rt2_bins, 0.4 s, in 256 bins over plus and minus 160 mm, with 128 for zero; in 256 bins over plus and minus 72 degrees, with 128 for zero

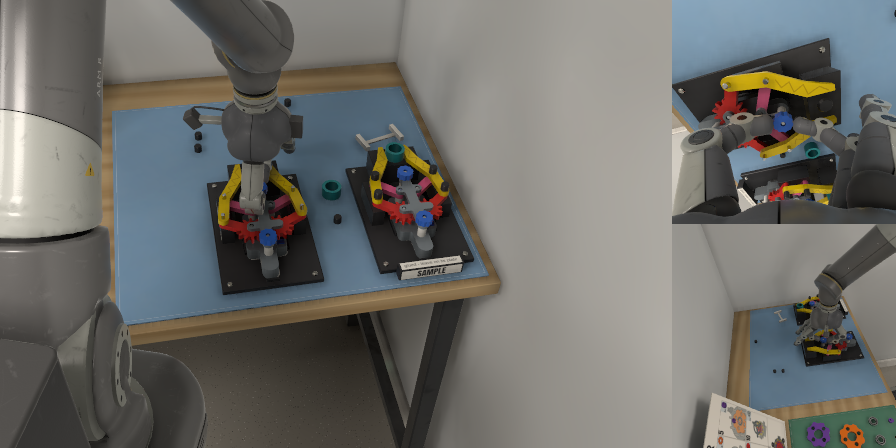R 574 -67 861, 5 0 -100, 100 4 5, 23, tips 0 -25 158, 30 104 172, 0 21 160, -30 107 171. Base. Camera -263 -258 1658, 70 6 -71, 14 -99 5

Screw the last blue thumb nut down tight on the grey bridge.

0 128 128 128 128 128 128 205 128 125 128 128 130 127 128 130 128 128 129 127 128 128 128
